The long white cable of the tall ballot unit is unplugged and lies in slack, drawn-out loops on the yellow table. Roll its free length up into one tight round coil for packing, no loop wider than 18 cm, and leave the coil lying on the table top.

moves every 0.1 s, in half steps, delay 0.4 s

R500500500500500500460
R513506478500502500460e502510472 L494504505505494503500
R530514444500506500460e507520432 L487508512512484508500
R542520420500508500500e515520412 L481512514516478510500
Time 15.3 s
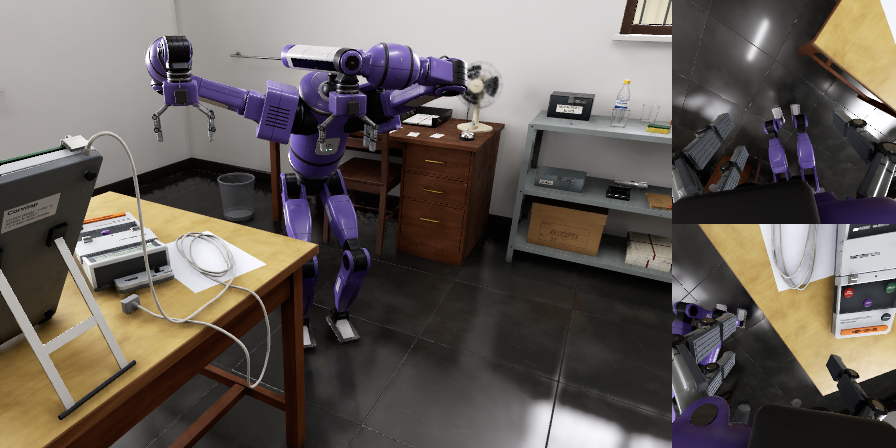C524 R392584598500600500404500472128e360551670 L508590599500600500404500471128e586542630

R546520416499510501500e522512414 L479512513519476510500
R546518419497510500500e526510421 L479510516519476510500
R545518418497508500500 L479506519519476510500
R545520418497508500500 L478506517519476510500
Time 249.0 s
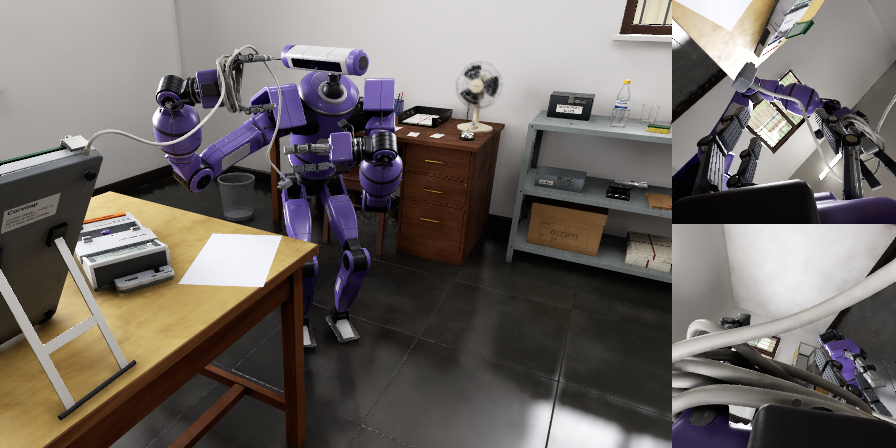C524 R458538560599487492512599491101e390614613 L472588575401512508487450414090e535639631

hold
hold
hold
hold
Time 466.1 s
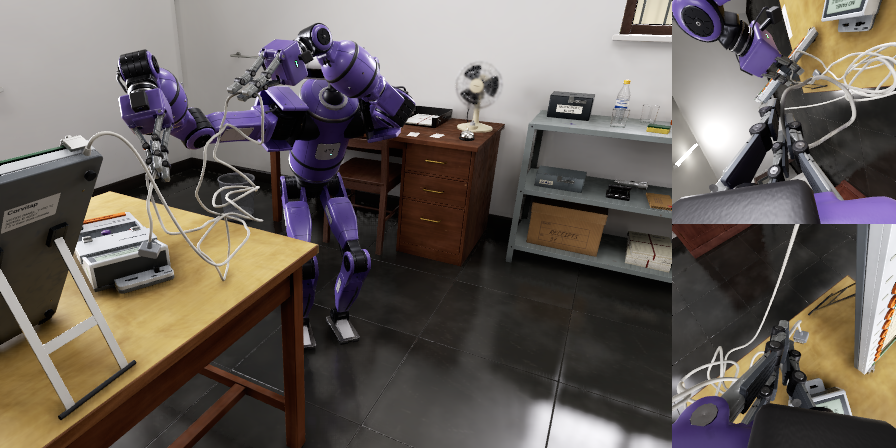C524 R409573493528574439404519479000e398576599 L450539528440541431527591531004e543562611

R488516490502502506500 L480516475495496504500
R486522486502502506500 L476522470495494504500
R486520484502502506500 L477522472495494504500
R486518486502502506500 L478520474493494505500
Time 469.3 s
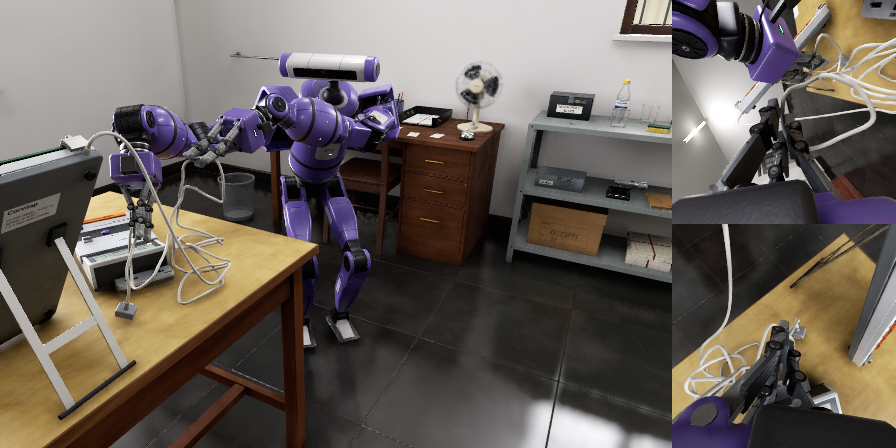C524 R397606486513583446401505484000e400585597 L427572510447528420515596524003e522581610

R500502500 L500514500
R498506501 L500530500502500499500
R500508500 L501538497
R499508498 L499534498501500497500e502512499
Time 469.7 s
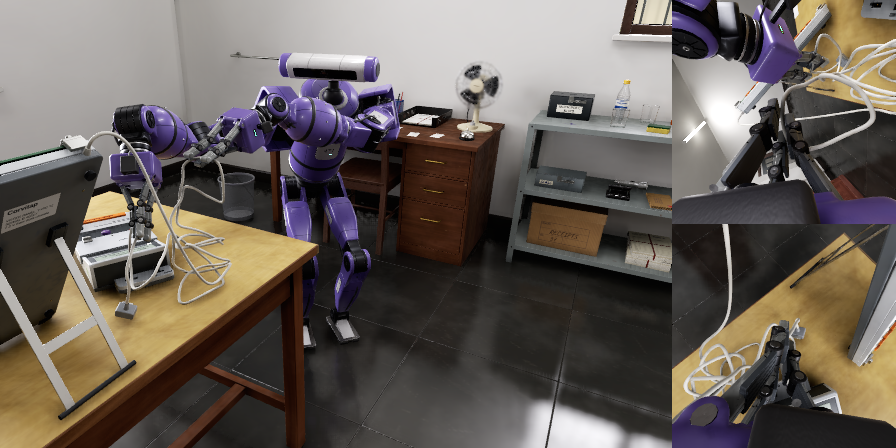C524 R397606486513583446401505484000e400585597 L427572510447528420515596524003e522581610

R500508500 L500534500e504508499
R498508501 L500534500504500499500e504510500
R498506501 L502536499e502518499
R498508501 L500536500501502497500
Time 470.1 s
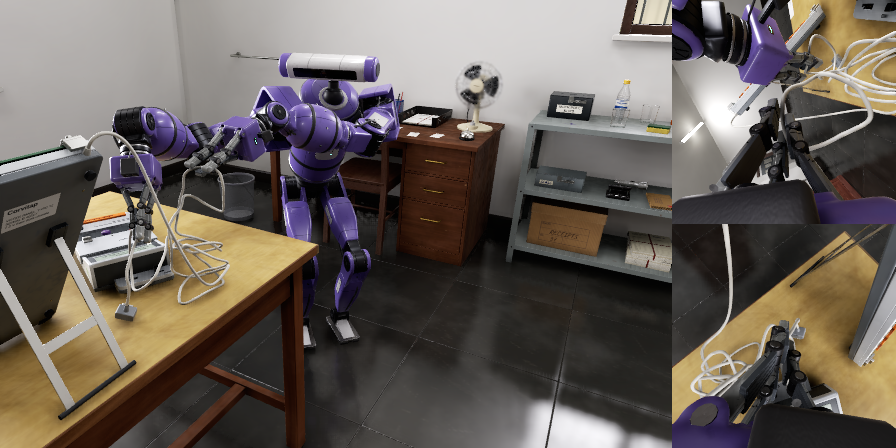C524 R397607486513583446401505484000e400586597 L427579510447529420515596525004e523584610

R497508499 L500534500501502497500
R499508498 L500534500504500499500
R500508500 L499534498
R498508501 L499536498501500497500
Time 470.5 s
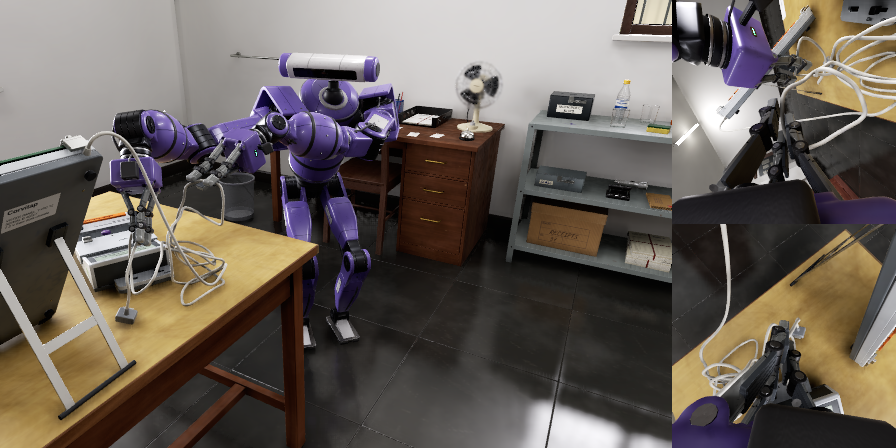C524 R397609485513583446401505484000e399587597 L427586510448531421516595526004e523587610

R498508501 L502536499503500497500
R500508500 L503532501
L504532500504500499500
L507532502
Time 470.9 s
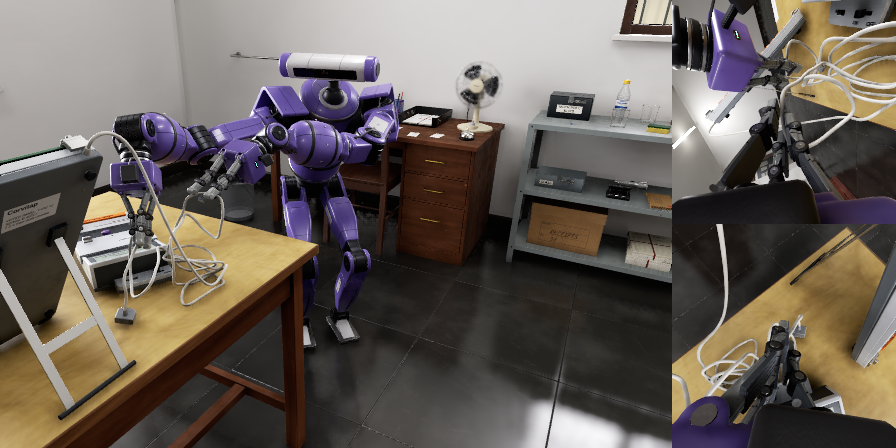C524 R397611485513583446401505484000e399588598 L427594510448533421518594528004e523590611

L508530504503502497500
L508530504503502497500
L508530504505502496500
L508530504
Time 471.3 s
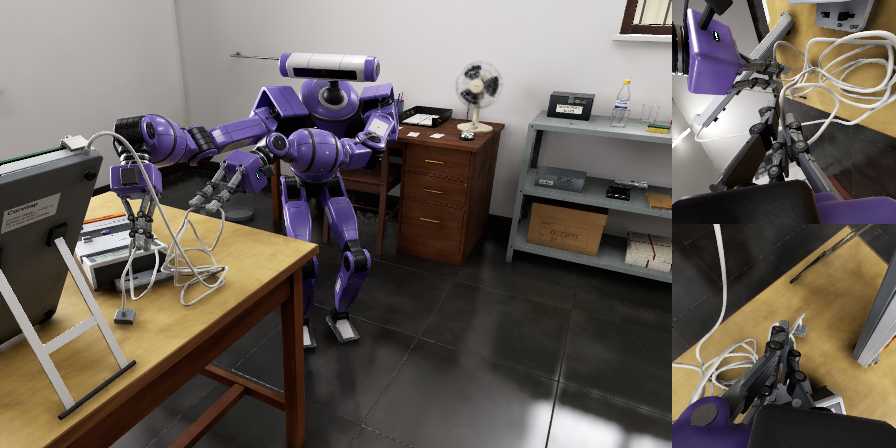C524 R397612485513583446401505484000e399588598 L428601510448535422519594530004e523594611

L508528504503502497500
L510530503505502496500
L510530503e510504498
L508530504504500499500e510506498
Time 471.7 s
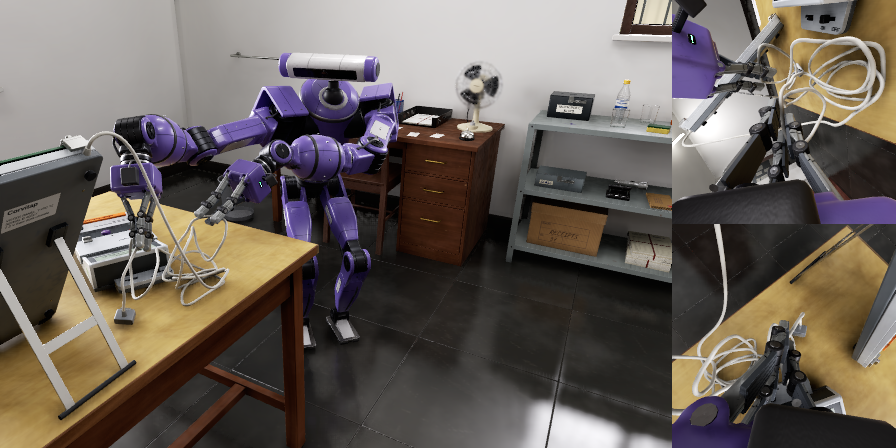C524 R397612485513583446401505484000e399588598 L430608511448539424522592532004e525597611

L508528504503502497500
L508528504505502496500
L504516500
hold
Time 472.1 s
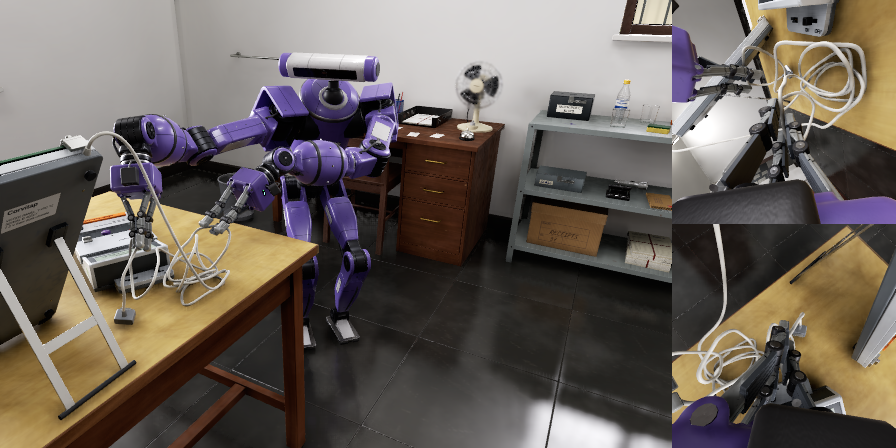C524 R397612485513583446401505484000e399588598 L431614511448541425523591534004e528600611

hold
L500500500
L501502502
L503512503501500497500
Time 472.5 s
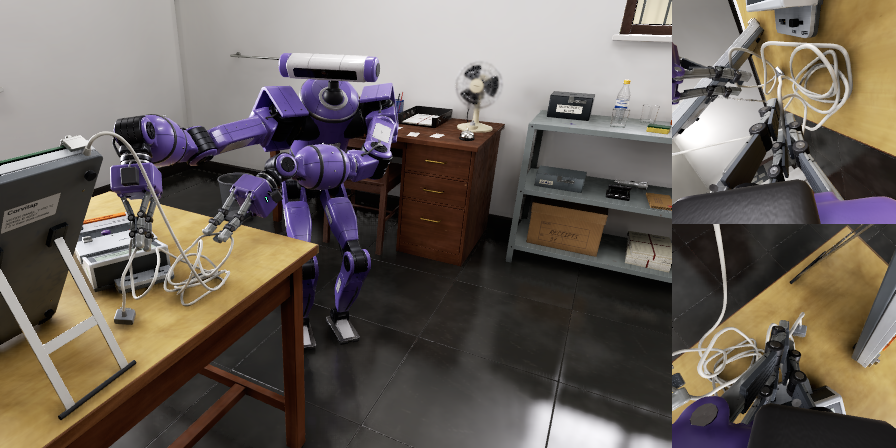C524 R397612485513583446401505484000e399588598 L433619512448544427525590536004e529601611

L505524502505500496500
L506528504505500496500
L504528505505500496500
L506528504505500496500
L506526504507500495500
L507528506507500495500
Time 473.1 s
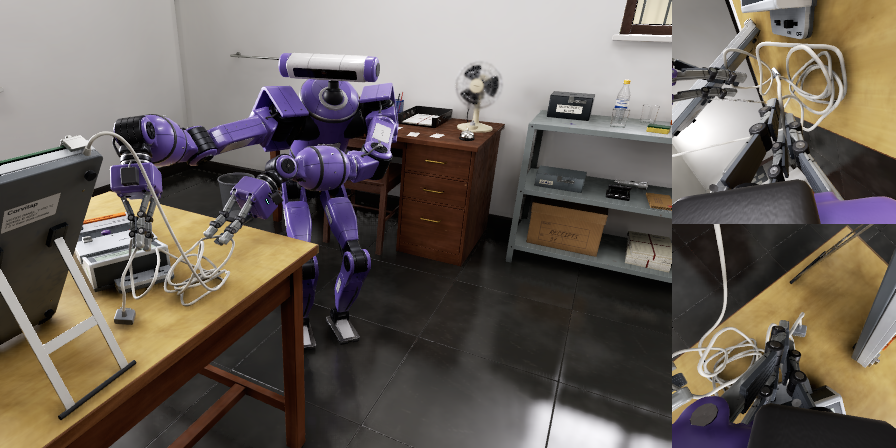C524 R397612485513583446401505484000e399588598 L433621512448545427526589537004e529602611

L505526507505500496500
L503516503
hold
hold
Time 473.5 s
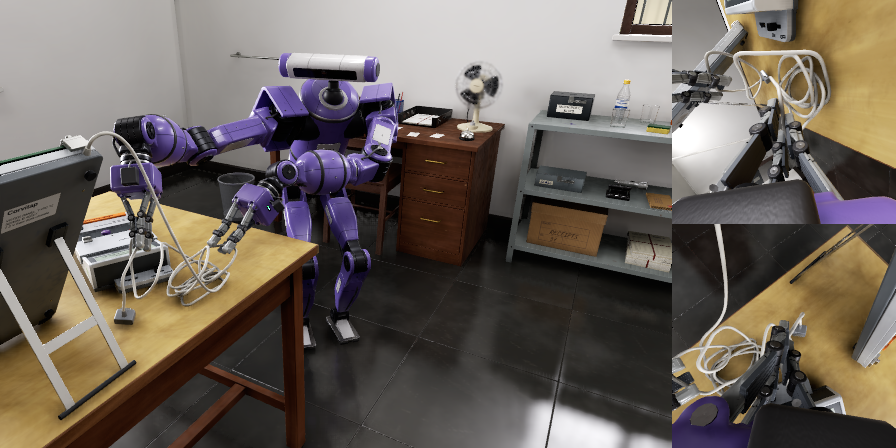C524 R397612485513583446401505484000e399588598 L434627513450551430529586541004e529604611

hold
L500500500
hold
L500502500502500499500
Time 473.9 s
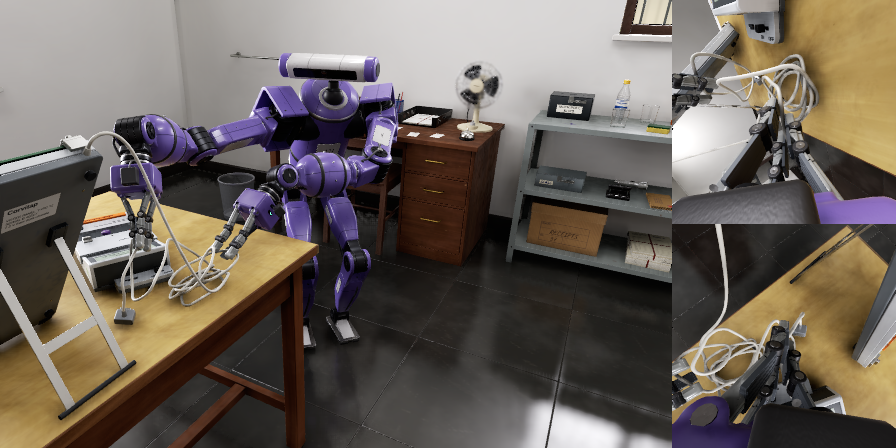C524 R397612485513583446401505484000e399588598 L435631514451553431530585543004e529605612

L502508499505498496500
L502512499508496493500
L502514499510496492500
L502514499510496492500
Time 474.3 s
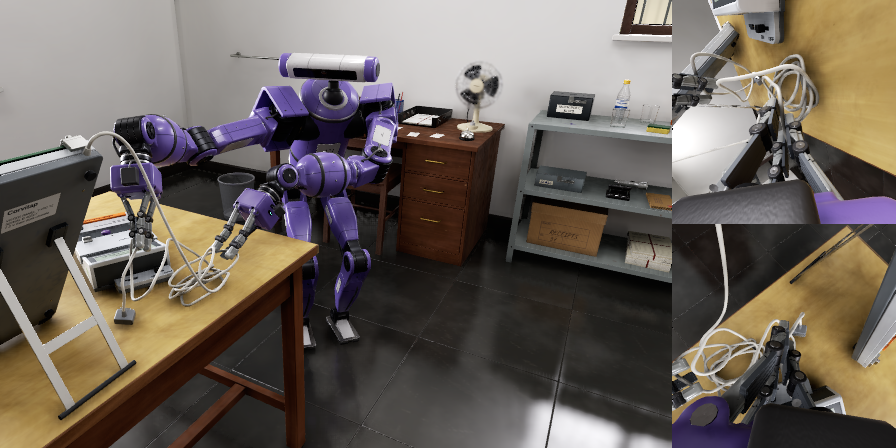C524 R397612485513583446401505484000e399588598 L435631514451553431530585543004e529605612

L503514501510496492500
L501514502509498495500
L502508499505498496500
hold
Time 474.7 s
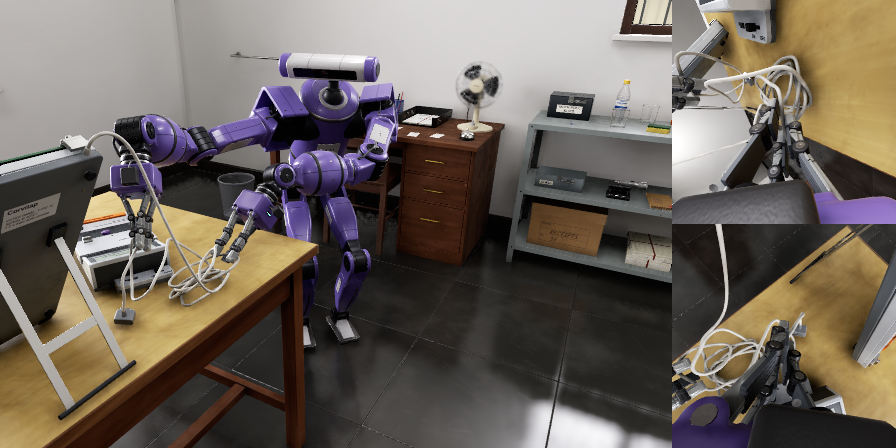C524 R397612485513583446401505484000e399588598 L436634514455559434533580549004e526603612

hold
hold
L500500500500500500540
L500502500500500500540
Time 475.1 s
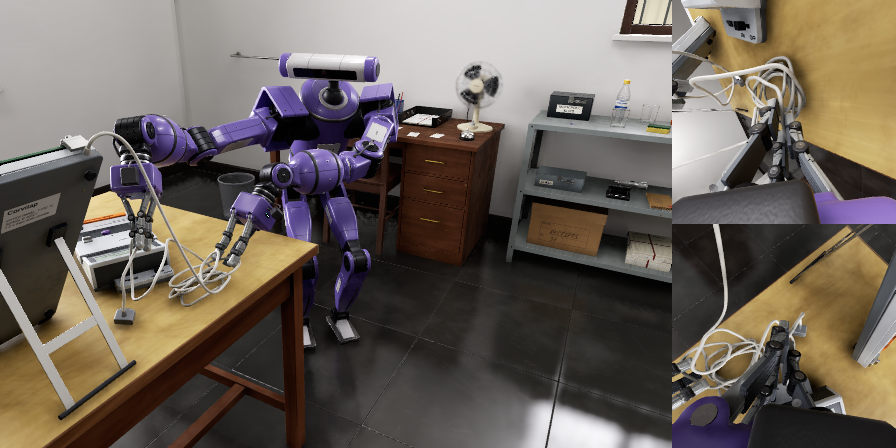C524 R397612485513583446401505484000e399588598 L436636514458564436535577554004e523601612

L500502500500500500540
L500500500500500500540
L500500500500500500540
L500500500500500500529
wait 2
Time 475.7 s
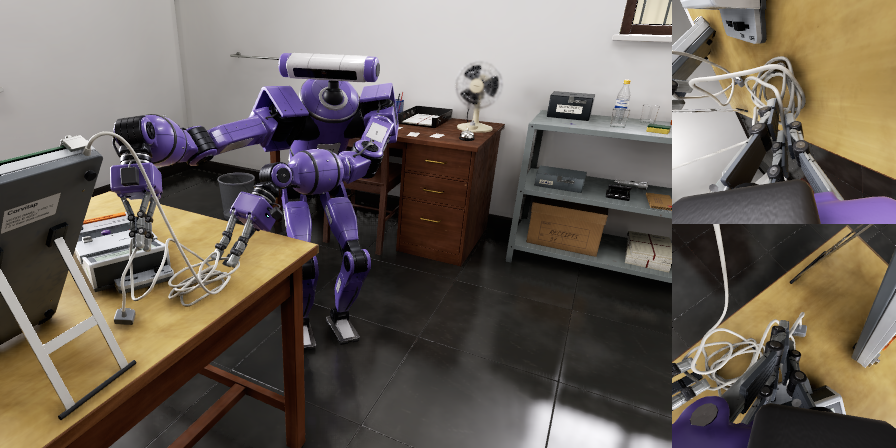C524 R397612485513583446401505484000e399588598 L436636514458564436535576554008e522601612

hold
hold
L509486512
L518474525
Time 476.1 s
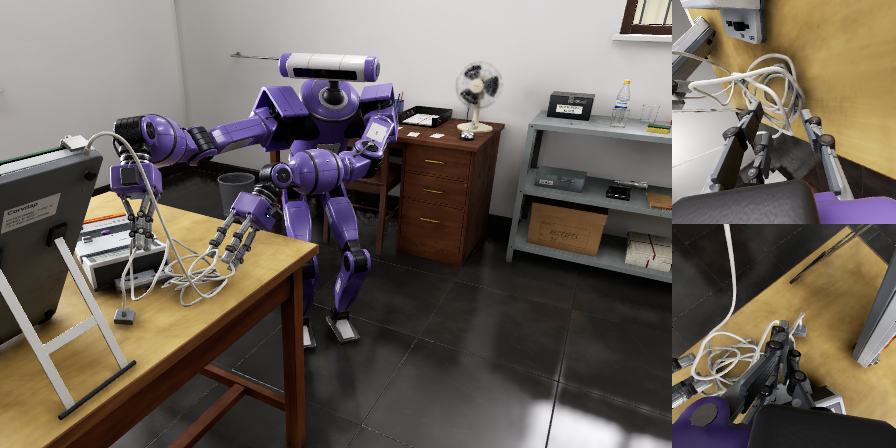C524 R397612485513583446401505484000e399588598 L436636514458564436535576554052e522601612

R500500500 L522468530
L520470531
L519470529
R500500500 L520474527e538490494
L513484517
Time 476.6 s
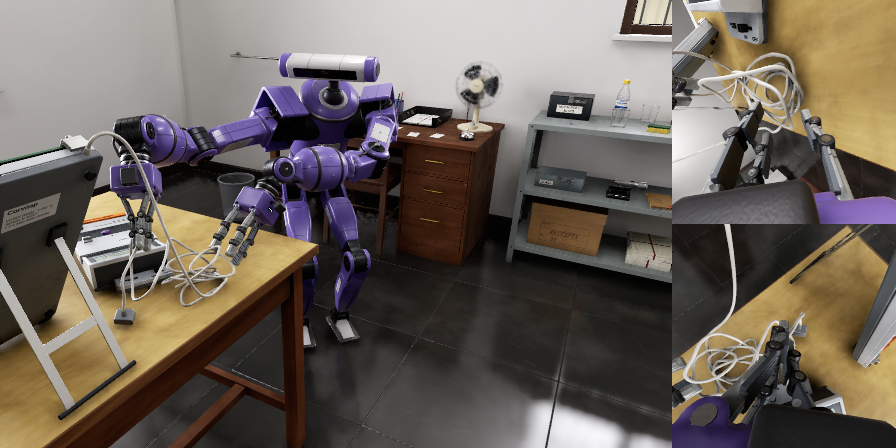C524 R397612485513583446401505484000e399588598 L438632518458564436535577554052e527601611

hold
L498500501
hold
hold
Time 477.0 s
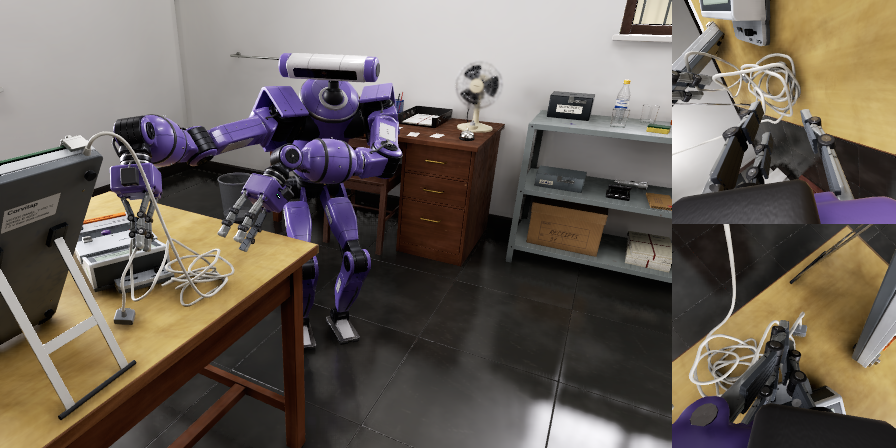C524 R397612485513583446401505484000e399588598 L442626524458564436535577554052e537600610

hold
L499498498498500501460
R496498500 L493486494493502505460
R493496498 L489472487487506511460
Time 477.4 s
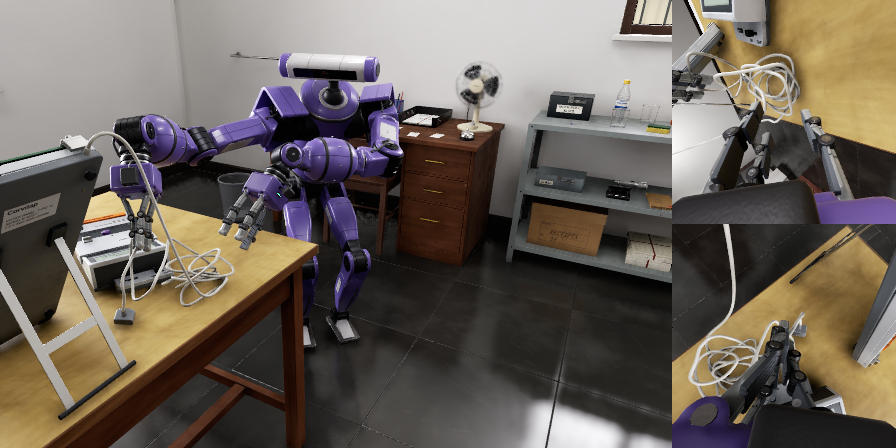C524 R397612485513583446401505484000e399588598 L442626524458564436535576554052e537600610

R492494496 L486466484483506513500
R492494496 L487468481481506513460
R492494496 L484470480483506513472
R491496499 L483474476483506513500
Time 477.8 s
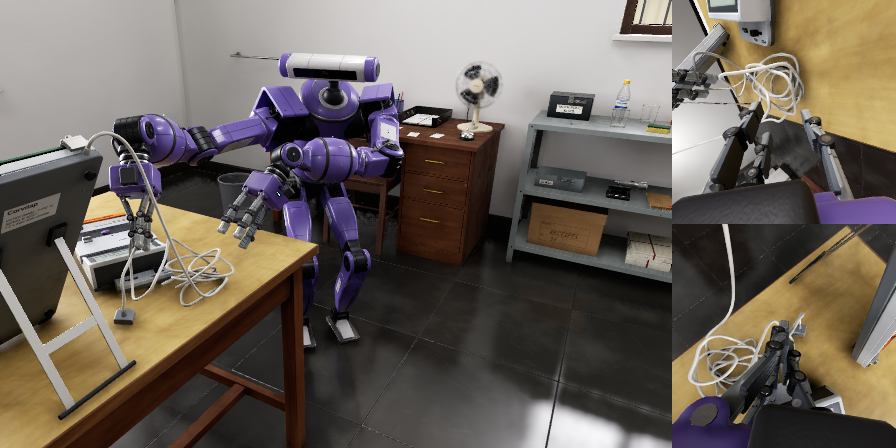C524 R396612485513583446401505484000e399588598 L441624523455561434534579551050e538600610

R491494499 L474482471485508512500
R491494499 L469494462487508511500
R495496498 L463500458489508510500
L461504457489510510500
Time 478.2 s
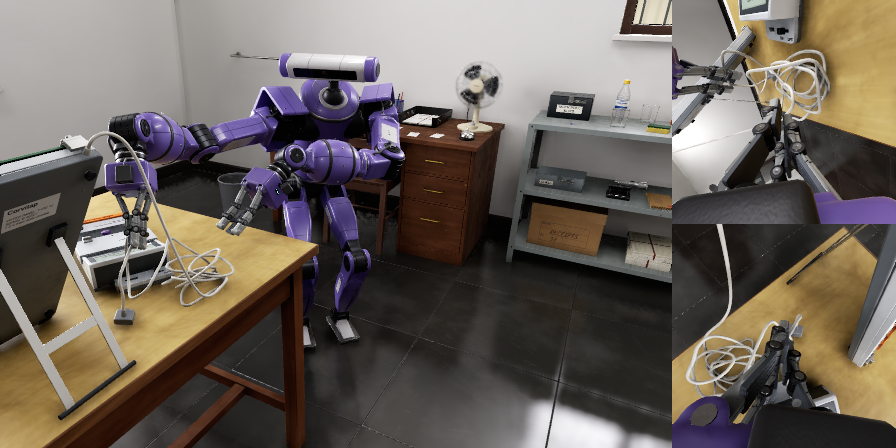C524 R394611485513583446401505484000e400586597 L438617519447548430528588539000e539602610

L460504455488510509500
L466504459490508508500
R500500500 L481500477
L497500491
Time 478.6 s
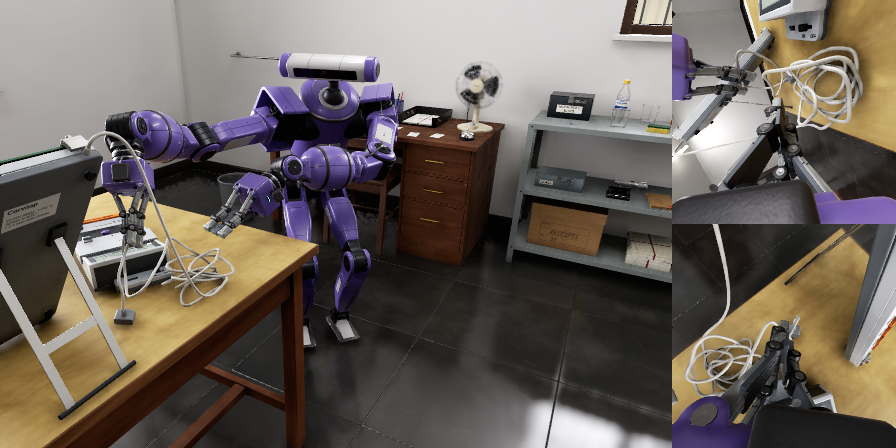C524 R393610484513583446401505484000e401585596 L431616510439537430523593529000e532602611

L501498497498498501500
hold
hold
hold
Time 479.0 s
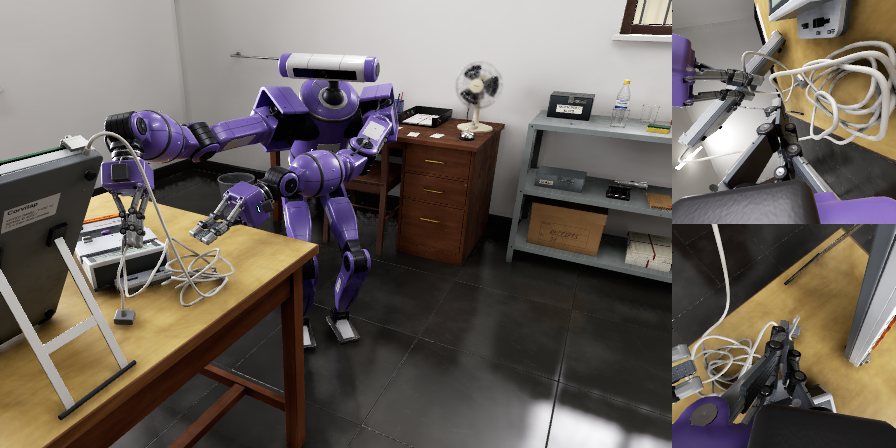C524 R393610484513583446401505484000e401585596 L425616504434530431520595523000e518599613

hold
hold
hold
hold
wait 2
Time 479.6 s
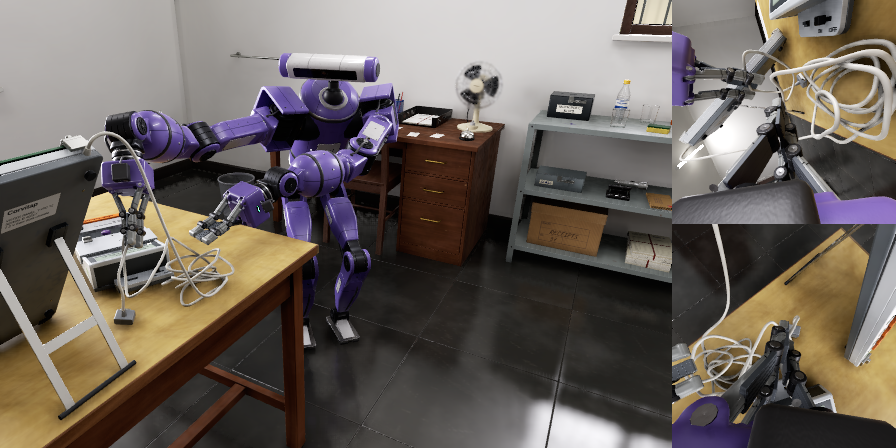C524 R393610484513583446401505484000e401585596 L425616504435530430520595522000e518599613

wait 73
L509512495
L516524490
L517530489
L512528493
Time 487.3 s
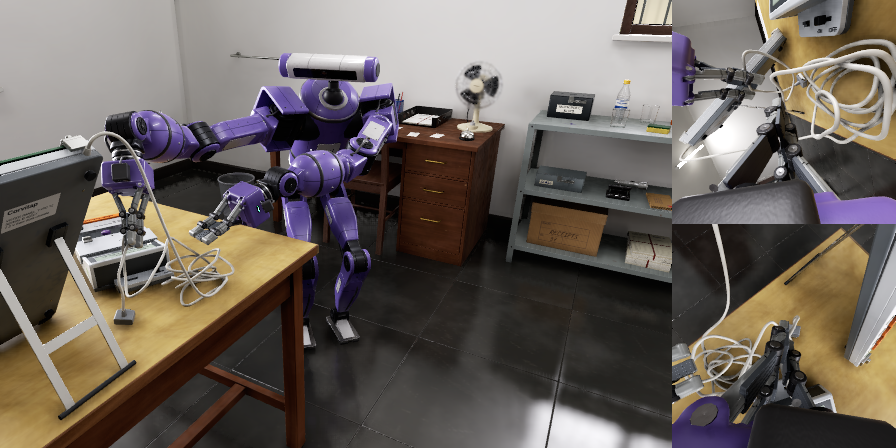C524 R393610484513583446401505484000e401585596 L425616504435530430520595522000e518599613

L511528494
L508528497
L504530499
L503530501
